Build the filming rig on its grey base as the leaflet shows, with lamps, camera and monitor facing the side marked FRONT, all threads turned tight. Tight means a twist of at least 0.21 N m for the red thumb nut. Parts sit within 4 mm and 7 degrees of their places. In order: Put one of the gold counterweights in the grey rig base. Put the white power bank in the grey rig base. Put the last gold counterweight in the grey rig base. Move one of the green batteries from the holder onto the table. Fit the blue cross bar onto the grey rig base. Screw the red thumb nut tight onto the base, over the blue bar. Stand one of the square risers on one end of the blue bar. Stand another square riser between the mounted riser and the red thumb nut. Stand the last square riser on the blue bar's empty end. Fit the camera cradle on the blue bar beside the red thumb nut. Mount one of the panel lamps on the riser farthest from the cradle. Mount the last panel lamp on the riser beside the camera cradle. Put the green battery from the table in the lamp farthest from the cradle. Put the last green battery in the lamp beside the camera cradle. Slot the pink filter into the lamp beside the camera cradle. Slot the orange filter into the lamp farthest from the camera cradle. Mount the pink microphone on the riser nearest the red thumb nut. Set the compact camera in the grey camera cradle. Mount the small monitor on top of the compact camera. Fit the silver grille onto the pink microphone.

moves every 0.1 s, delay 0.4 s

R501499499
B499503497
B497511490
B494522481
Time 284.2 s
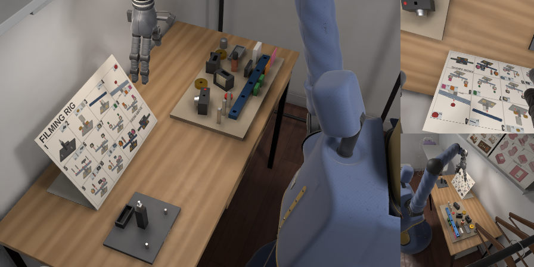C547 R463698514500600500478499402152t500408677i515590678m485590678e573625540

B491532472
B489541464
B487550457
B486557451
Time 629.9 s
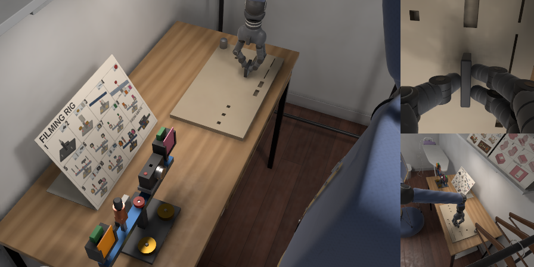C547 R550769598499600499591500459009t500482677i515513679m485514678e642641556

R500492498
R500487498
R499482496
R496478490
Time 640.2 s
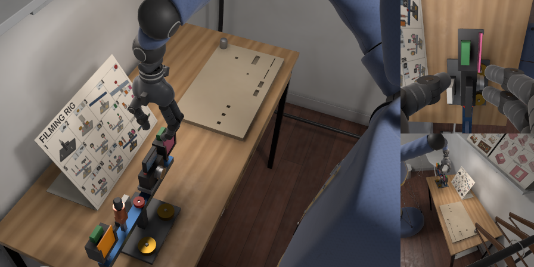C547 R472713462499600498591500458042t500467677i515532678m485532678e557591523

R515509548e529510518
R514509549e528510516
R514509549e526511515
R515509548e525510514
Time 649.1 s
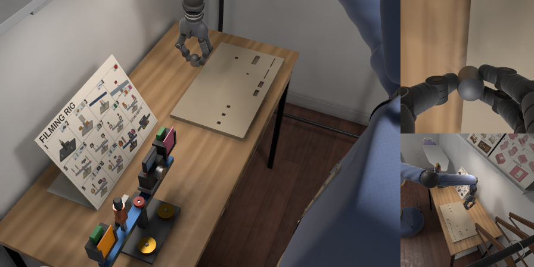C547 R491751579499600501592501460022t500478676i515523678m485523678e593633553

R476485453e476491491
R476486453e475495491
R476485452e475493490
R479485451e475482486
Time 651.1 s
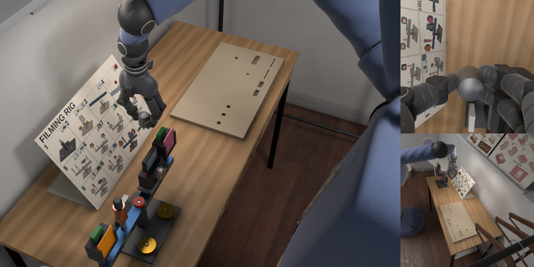C547 R457722469499600501592501461022t500478676i515523678m485523678e547603523

R494485447e479482468
R495486447e478492472
R495486447
R494487447
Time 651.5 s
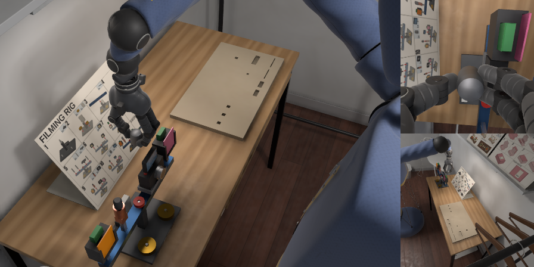C547 R455716448499600501592501461022t500478676i515523678m485523678e536594509

R494488447
R495492448
R495498452e478501470
R497505467
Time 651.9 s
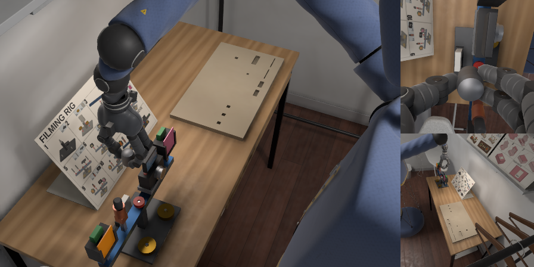C547 R452710422499600500592501462022t500478676i515523678m485523678e527590496

R499508483500500500500
R500506494
hold
hold
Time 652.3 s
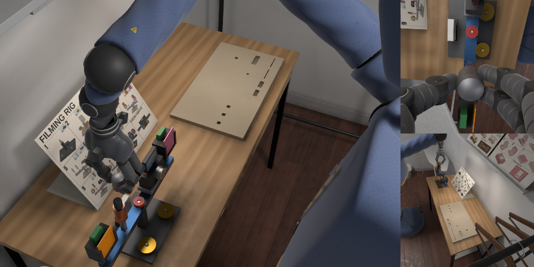C547 R450709403500600500592500462022t500478676i515523678m485523678e518590483

Rt500518493m500484494
hold
hold
R500500499
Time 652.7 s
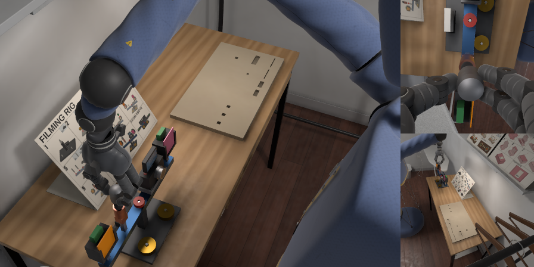C547 R450711402500600500592500462022t500478676i515523678m485523678e516591482

R499500500
hold
hold
hold
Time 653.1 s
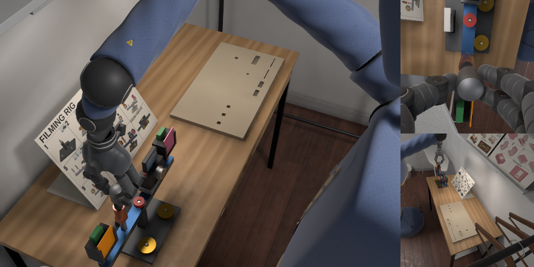C547 R450711402500600500592500462022t500478676i515523678m485523677e516591483

R500501499
R499503500500500498500
R499504500
R499504499500500499500
R500504498
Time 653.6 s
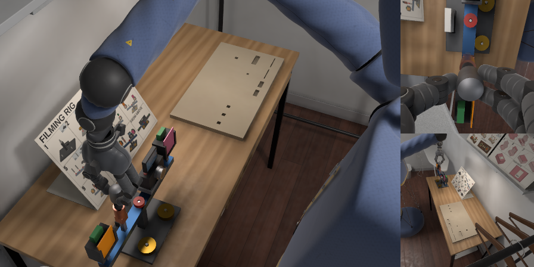C547 R450711402500600500592500462022t500478676i515523678m485523677e516592483

R501504498
R501505499
R501505499
R501504498
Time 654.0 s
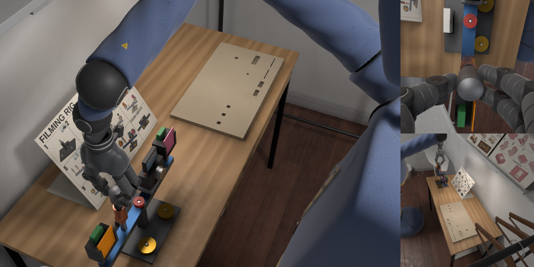C547 R449714402502600500592498462022t500478676i515523678m485523677e515593482

R501504498
R500504498
R500504498
R501504499
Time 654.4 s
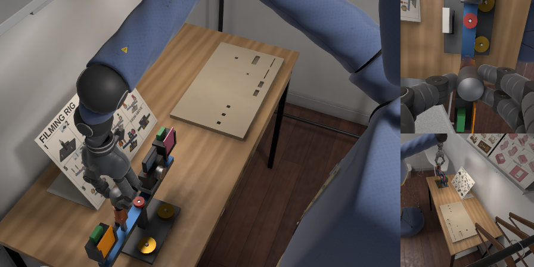C547 R449716402502600500592498462022t500478676i515523678m485523677e514595482

R501504499
R500504499
R500505498
R501505498
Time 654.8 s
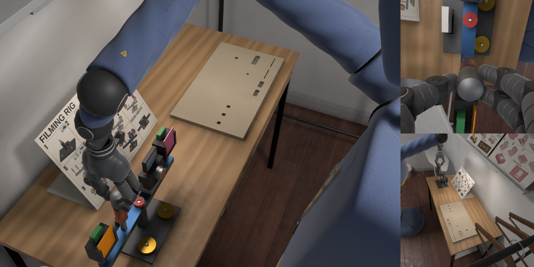C547 R450719402502600500592498462022t500478676i515523678m485523677e513596483

R501504499
R500503499
R501499499
hold
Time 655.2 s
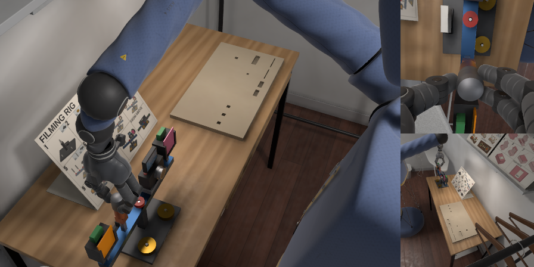C547 R449721402502600500592498462022t500478676i515523678m485523677e513598483

hold
R500499498
hold
hold
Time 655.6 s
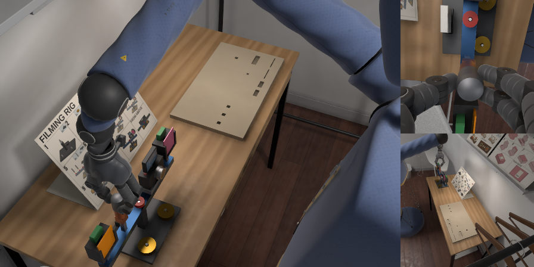C547 R450721402502600500592498462022t500478676i515523678m485523677e513598483

hold
Rt500509497i500492498m500492498
Rt500501500i500499500m500499500
Rt500498500i500501500m500501500
Rt500498500i500503500m500503500
Rt500497500i500504500m500504500
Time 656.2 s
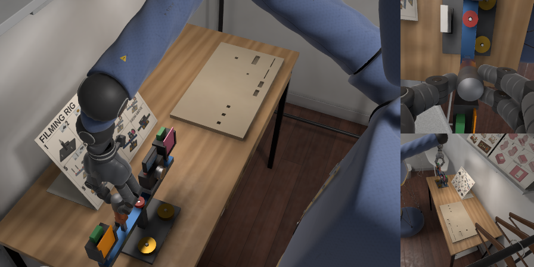C547 R449721402502600500592498462025t500476677i515524678m485524678e513598483

Rt500494500i500506500m500506500
Rt500494500
Rm500502500
Ri500501500
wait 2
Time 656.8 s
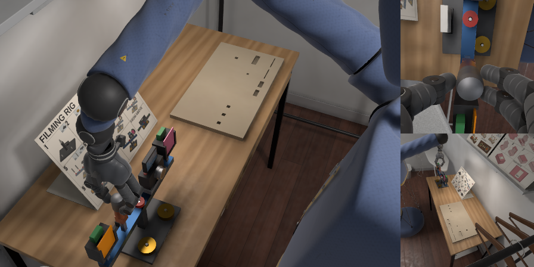C547 R449721402502600500592498462034t500472677i515528678m485529678e513598483

hold
R501493499
R501485500t500496500i500504500m500504500
R503474505t500488500i500512500m500512500
R507468513i500511500
R513471526
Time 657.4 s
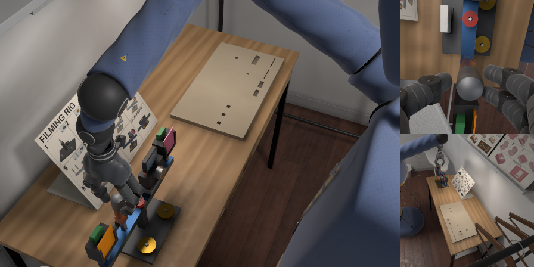C547 R450720402502600500592498462039t500469677i515530678m485530678e513598483

R517477538m500503500
R519480543500500500500e533486531
R519481543
R520482542501500500500e538479523
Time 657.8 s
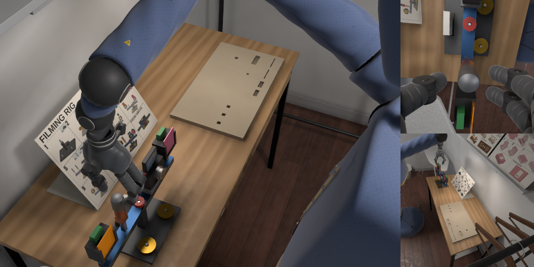C547 R452709406501600500592499462059t500459677i515540678m485540678e520591488

R520483541501500500500e541473517
R519481541e540479519
R519482541500500500500e538489524
R518486541e535495524
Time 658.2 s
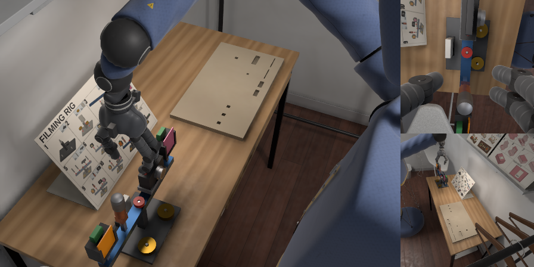C547 R460701426501600499592499462062t500457677i515541678m485541678e537583501

R516489537e530498520
R512495526e521500514
R507499514
R502500504
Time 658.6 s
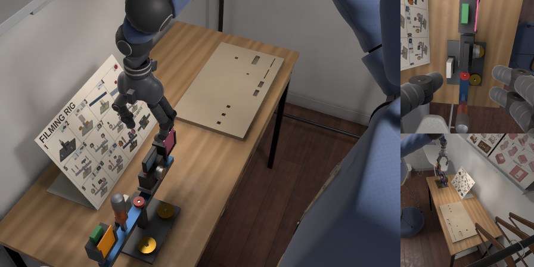C547 R469693447500600499593500462062t500457677i515541678m485541678e555576511

hold
hold
hold
R501499499
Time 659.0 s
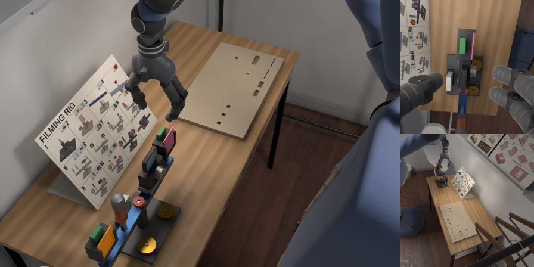C547 R473692456500600499593500462062t500457677i515541678m485541678e561576515

hold
hold
hold
hold
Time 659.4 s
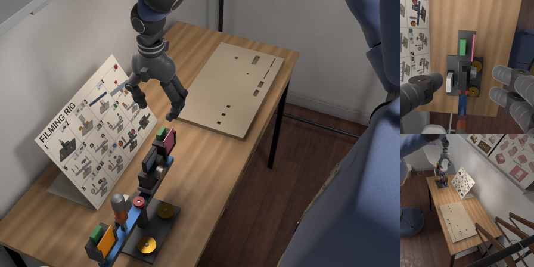C547 R473692456500600500593500462062t500457677i515541678m485541678e561576515

hold
hold
hold
hold
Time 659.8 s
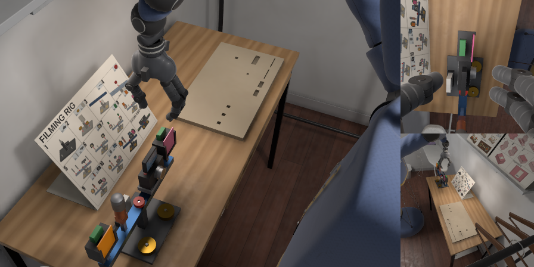C547 R473692456500600500592500462062t500457677i515541678m485541678e561576515

hold
hold
hold
hold
